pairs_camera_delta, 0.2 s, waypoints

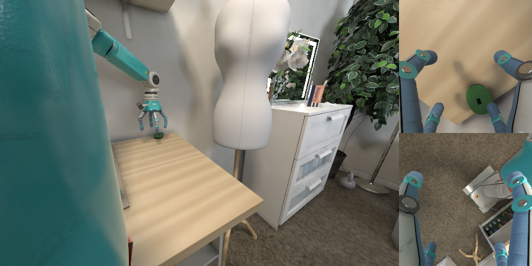R 319 -124 -192, -12 99 -2, -63 -6 77, 126, tips 0 -73 123, 72 0 123, 0 72 123, -72 0 123. L -223 -31 655, -1 96 26, -85 13 -50, 95, tips 0 54 123, 54 0 123, 0 -54 123, -54 0 123. Base. Head 56 18. Camera 261, 0 -95 -31

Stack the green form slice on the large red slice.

R: position x=+0 y=+0 z=+0 | L: position x=-6 y=+13 z=+15 rotation rx=+0.0 ry=-14.0 rz=-4.4 grip=+1 thumb thumb_x=+0 thumb_y=+0 thumb_z=+0 index index_x=+0 index_y=+0 index_z=+0 middle middle_x=+0 middle_y=+0 middle_z=+0 ring ring_x=-1 ring_y=+0 ring_z=+0 | base forward=+0 left=+0 turn_left=+0.0 | head pan=-0.2 tilt=+0.1
